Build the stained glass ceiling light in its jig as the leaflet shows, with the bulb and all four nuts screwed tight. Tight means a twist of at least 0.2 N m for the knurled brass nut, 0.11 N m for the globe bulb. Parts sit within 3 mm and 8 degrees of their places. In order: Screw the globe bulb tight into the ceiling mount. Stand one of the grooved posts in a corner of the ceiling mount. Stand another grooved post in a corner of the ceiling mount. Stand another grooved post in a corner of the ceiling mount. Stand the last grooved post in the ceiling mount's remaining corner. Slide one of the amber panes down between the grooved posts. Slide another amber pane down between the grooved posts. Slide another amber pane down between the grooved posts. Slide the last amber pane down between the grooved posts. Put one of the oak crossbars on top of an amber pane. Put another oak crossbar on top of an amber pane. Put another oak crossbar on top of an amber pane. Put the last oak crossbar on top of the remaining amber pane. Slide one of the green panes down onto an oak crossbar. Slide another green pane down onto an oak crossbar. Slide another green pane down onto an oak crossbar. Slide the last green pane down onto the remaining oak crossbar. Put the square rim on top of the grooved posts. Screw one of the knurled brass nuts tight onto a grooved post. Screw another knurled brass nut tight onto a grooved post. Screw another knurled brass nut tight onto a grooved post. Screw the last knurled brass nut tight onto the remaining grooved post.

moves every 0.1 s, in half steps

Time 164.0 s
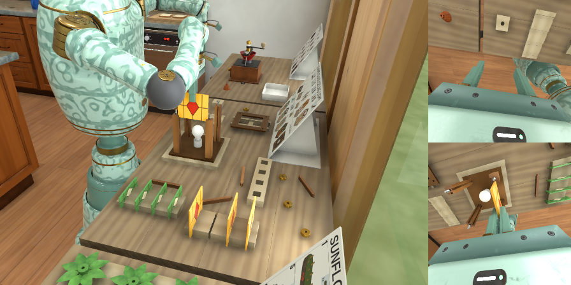C531 R486609501500600499473499404003e472573432 L488609625500600500464501407064e433553671

R498554499
R498568499
R498576499501498498500e465576505
R498578499e459578507
R498578499e458572508
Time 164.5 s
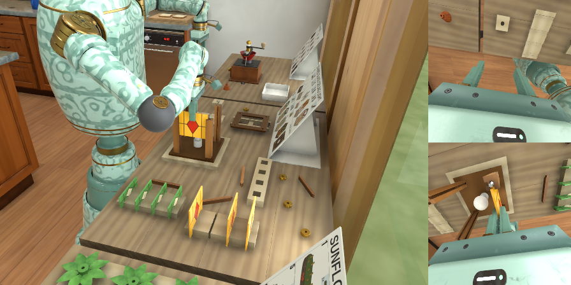C531 R485628501500600500473500404003e465590434 L488609625500600500464501407064e433553671

R500576500
R500564500
R498548499
R498530499
R500516500
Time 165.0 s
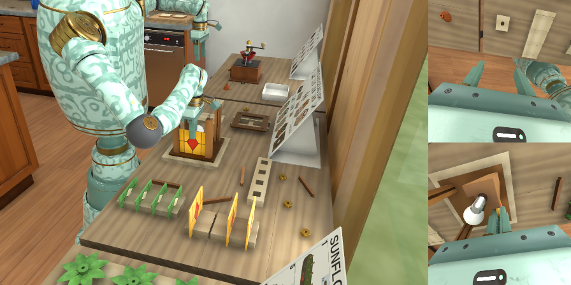C531 R486643501501600500473500404003e456602436 L488609625500600500464501407064e433553671

R500510500
hold
hold
R498510499502500501521
hold
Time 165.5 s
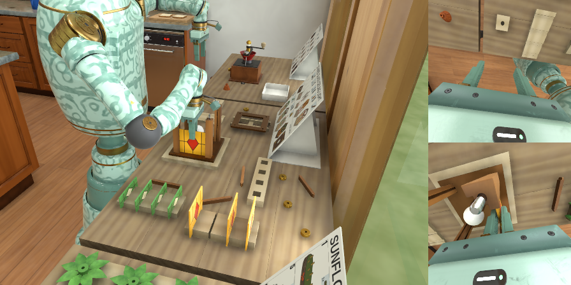C531 R485644501500600500473500404023e456602436 L488609625500600500464501407064e433553671

hold
R500500500
hold
hold
hold
R500482500
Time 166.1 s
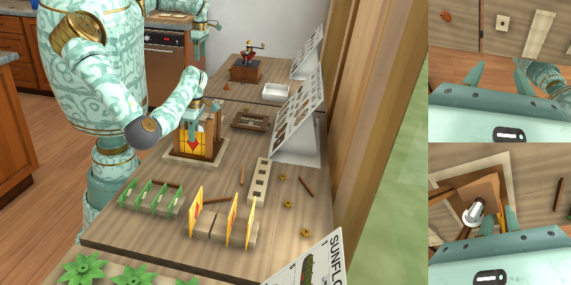C531 R486644501500600501473501404024e456603436 L488609625500600501464501407064e433553671

R500458500
R500426500e537450491
R500400500500502500500e551426488
R500384500500504500500e558404486
R499384494500508500500e549396485
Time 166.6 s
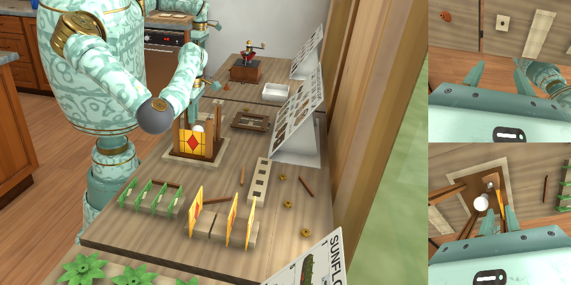C531 R486623501501600501472501404024e467586433 L488609625500600501464501407064e433553671

R501408469499526502500e519410467
R503442437501544503500
R507476403502556501500
R509502379500564500500
R506522372499562502500
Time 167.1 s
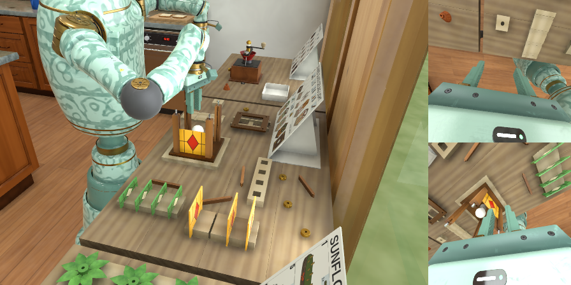C531 R487610481501600501435501424024e458571415 L488609625500600500464501407064e433553671

R507534375501558503500e400508433
R509542376499556502500e402508444
R510546374497556501500e410498454
R509548376498556499500e420494465
R507552377498556499500
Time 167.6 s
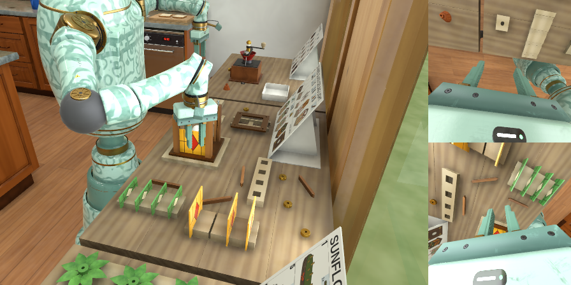C531 R489622446500600501405500470024e432571401 L488609625500600500464501407064e433553671

R507554382498556499500
R508554387500556500500
R507546406500552500500
R506536430498544499500
R504524462498530499500
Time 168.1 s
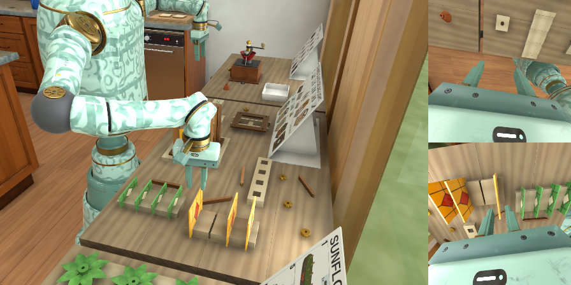C531 R491635418500600501402500519024e422570398 L488609625500600500464501407064e433553671

R502516487498518499500
R499508497
R500502500500502500500
hold
hold
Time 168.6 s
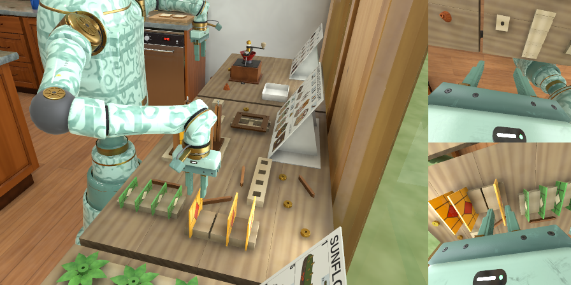C531 R491637416500600500404500528024e422570398 L488609625500600501464501407064e433553671

hold
hold
R501500503
hold
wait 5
R497508501
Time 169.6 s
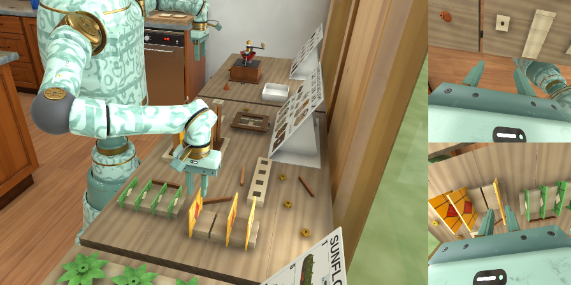C531 R491638417500600500404500527024e422570398 L488609625500600501464501407064e433553671

R497520501
R498532499
R497538498
R497534498498500499500
R497524501
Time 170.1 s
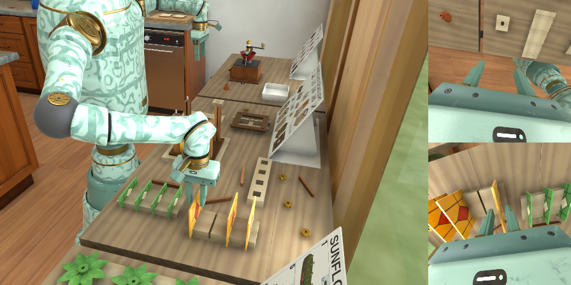C531 R491646417500600500404500528024e422573399 L488609625500600501464501407064e433553671

R500512500
hold
hold
R497498501500500500476
hold
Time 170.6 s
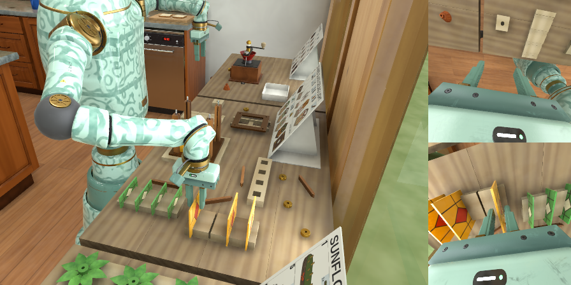C531 R491647417500600500404500527006e422574399 L488609625500600501464501407064e433553671

R500500500
hold
hold
hold
R500484500
R500462500
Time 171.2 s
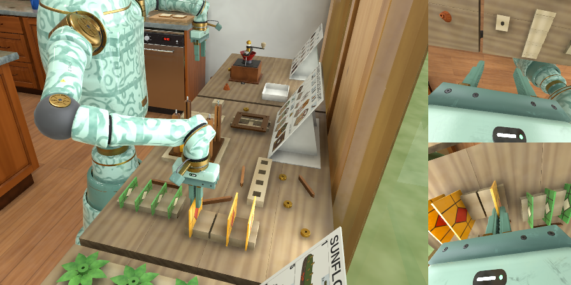C531 R491646417500600500404500527003e422574399 L488609625500600501464501407064e433553671

R499430504
R497402512
R494386530
R492386548
R489394570502498501500
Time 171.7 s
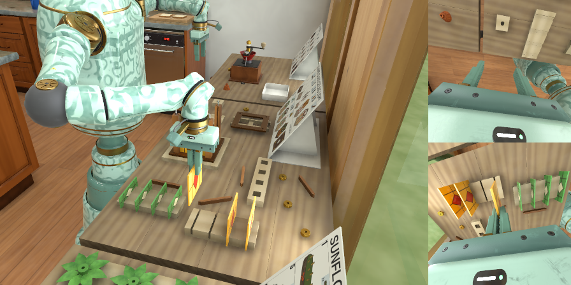C531 R490621423501600499404501527003e422565397 L488609625500600501464501407064e433553671

R486408589
R483424604501500503500
R482436613
R481448618
R480458624
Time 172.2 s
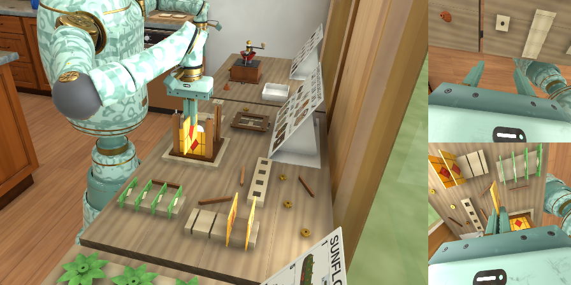C531 R486601451501600499404501527003e436562400 L488609625500600501464501407064e433553671

R479466628
R478472630
R478480630
R478486630
R478490630502500501500e596478598
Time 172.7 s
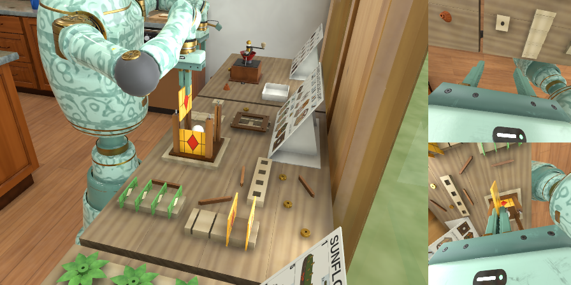C531 R481595482501600499404501527003e463555417 L488609625500600501464501407064e433553671

R478494630e588482609
R480498626e576486616
R481502615e560494612
R485506587
R489512555
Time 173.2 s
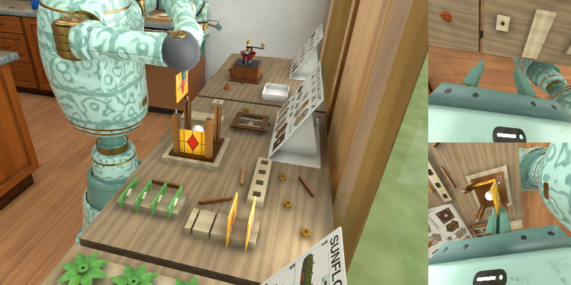C531 R476594516500600499404500527003e482551445 L488609626500600501464501407064e433553671

R493520524
R497526508500500500500
R499518502
R500506500
hold
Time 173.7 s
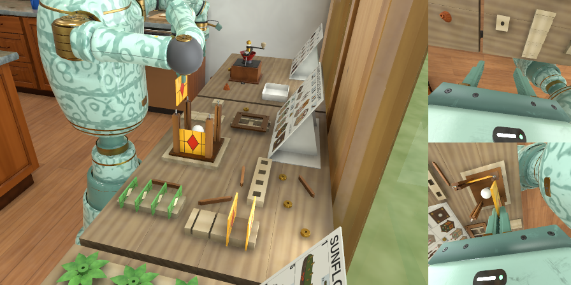C531 R475599520500600500404500527003e483555448 L488609625500600500464501407064e433553671

hold
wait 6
R498504499
R499512497
R499516497
R498518499
